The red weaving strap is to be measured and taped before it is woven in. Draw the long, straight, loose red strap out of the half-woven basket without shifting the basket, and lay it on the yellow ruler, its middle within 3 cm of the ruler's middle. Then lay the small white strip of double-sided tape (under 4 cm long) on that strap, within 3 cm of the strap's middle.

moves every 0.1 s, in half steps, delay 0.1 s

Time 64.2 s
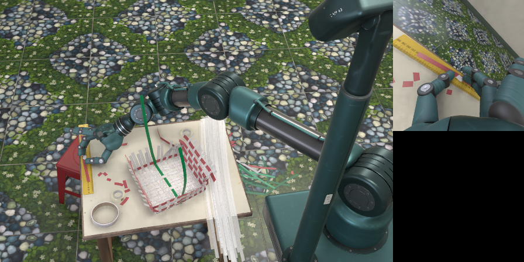C547 R414832527424558473442455568015t500483644i535602630m512516646r488516646l465603629

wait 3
Rt500498501
Rt500500501m500499500r500499500
R501502498500498500500t500502500l500499500
R501502498500494500500t500505498i500498502m500496499r500496499l500495504
R500502500496494499500t500501500i500501499m500499500r500499500l500501500
R499502502493498497500t500497500i500501499m500502500r500501500
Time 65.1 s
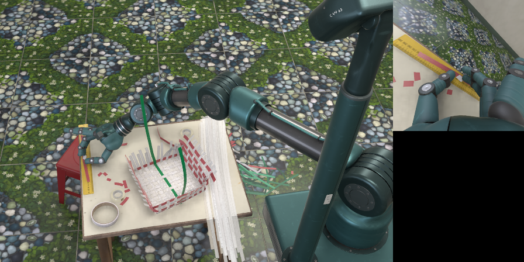C547 R414832527424559472441455567012t500484644i535602630m512514646r488515646l465601630

R497502501494506498500
R499498502498512499500
R501498503498516499500t500495500m500503500r500503500
R500500504494516498500m500502500r500502500
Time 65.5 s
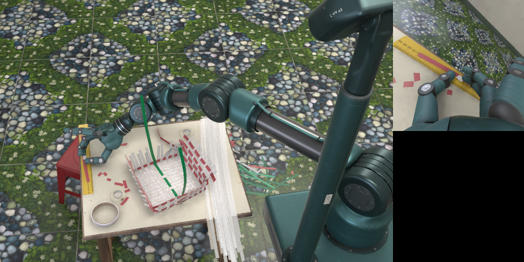C547 R414832527424559472442458570014t500483644i535601630m512516646r488516646l465603629

R500502504487516495500t500495500m500503500r500504500
R500504506480514492500i500502498r500502500
R500504506474512490500t500495500m500504500r500504500
R499506508475510492500t500495501
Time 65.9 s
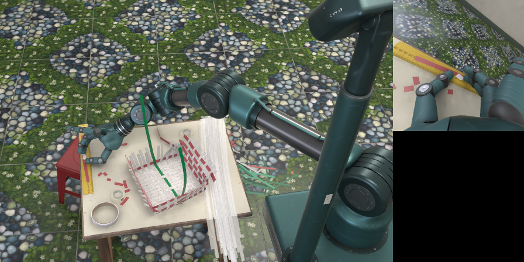C547 R414832528423559475448466578021t500479644i535601630m512519646r488519646l465603629

R498504506481506494500t500494501
R499504502487504495500
hold
R500502500498500499500t500496501
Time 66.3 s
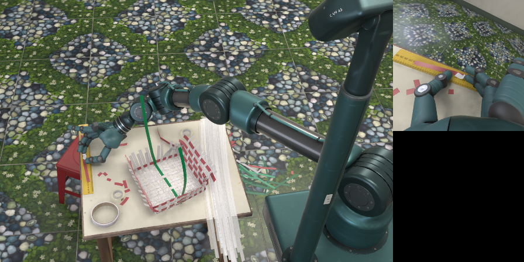C547 R414832529425559471451479585027t500477644i535601631m512522646r488521646l465603629

R500502500
hold
hold
R499502502500502500500t500494501m500502500r500502500
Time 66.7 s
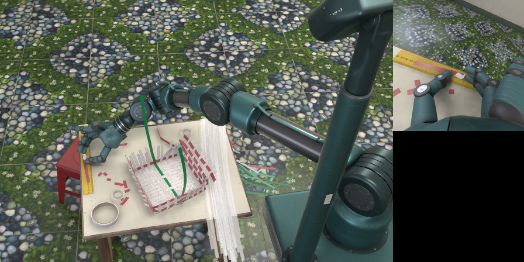C547 R414832529425559470451481585028t500476644i535601631m512522646r488522646l465603629

R499502504498506499500t500493501m500503500r500503500
R499502504496508499500t500491501m500504500r500504500
R499502504
R499502502498504499500t500493501
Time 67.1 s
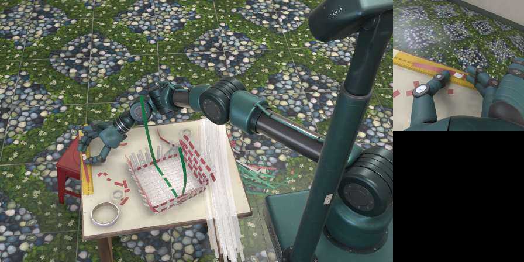C547 R413832530424559472454483587035t500472644i535601631m512525646r488525646l465603629

hold
Rt500496501
hold
Rt500498500
R500504500t500499500
Rt500500501
Rt500501500
R501500498504498500500t500503500i500502498m500499500r500499500
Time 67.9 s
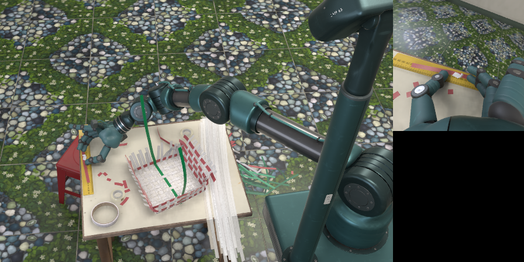C547 R413832530424558472455484588039t500469645i535601631m512526646r488526646l465603629

R501494496510494502500t500504499i500501499m500498500r500498500l500499501
R500490494514492503500t500507498i500498502m500495499r500495499l500494505
R500488494511490504500t500507498i500494504m500495499r500495499
R499490491509488504500i500494505l500494505
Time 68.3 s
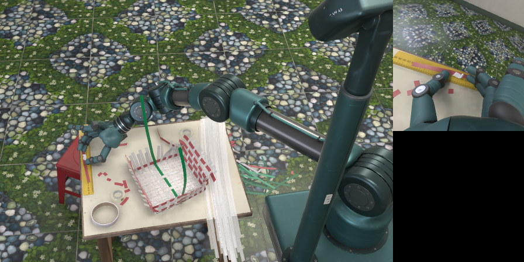C547 R414832529424559473453479586034t500472644i535600632m512524646r488524646l465601630

R501496492509484504500t500501501i500505496m500499501r500499501l500504497
R502498490509484504500t500503501m500497501r500497501
R504502489509488504500m500497501
R504502489509490504500t500504500m500495500r500496500
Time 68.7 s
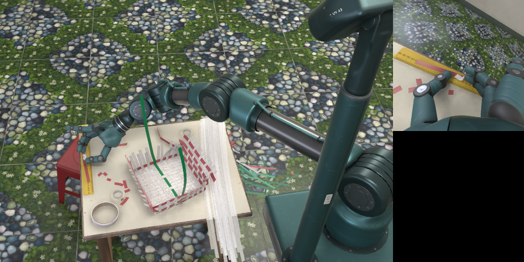C547 R414830528425559469446473579027t500476644i535600632m512521646r488521646l465601631

R504506491509490504500t500504500m500496500r500496500
R502510494506492502500t500504500m500497500
R501512496500494500500t500504500
R500508500493500497500t500501500m500501500r500501500
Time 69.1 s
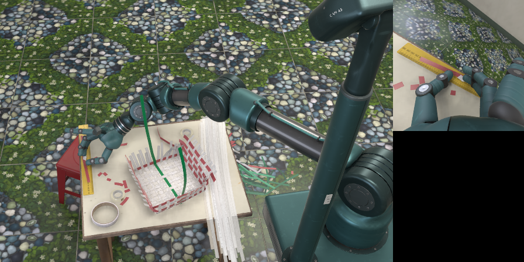C547 R415831526426559468442467574018t500479644i535601631m512516647r488516647l465602630

R499506504487508495500
R498504506486512492500t500497500m500504500r500503500
R498504506488512493500m500503500
R498504506491510496500t500495501m500504500r500504500
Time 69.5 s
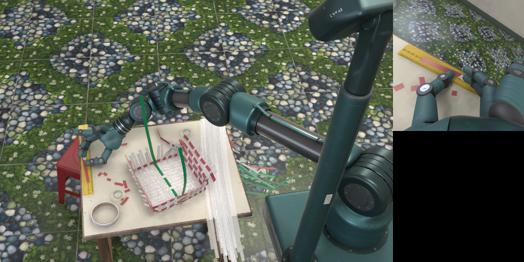C547 R414832526427559466443474578018t500481644i535601631m512517647r488517646l465602630

R500502506493510497500t500494501r500505500
R500502506494510498500t500493501m500503500r500506500
R498502506496510499500t500492501m500503500r500507501
R499502504498508499500t500492501m500503500
